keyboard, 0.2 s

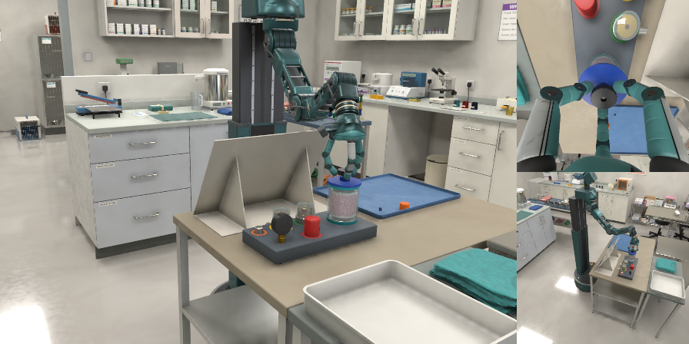R 242 325 1219, 0 100 0, -10 0 100, 38, tips 0 -26 152, 23 13 152, -25 14 153. Base. Camera 508, 0 26 97, 100 -1 0

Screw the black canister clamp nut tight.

> w1 e14 x4 thumb 0 2 0 index 4 3 0 middle -7 4 0
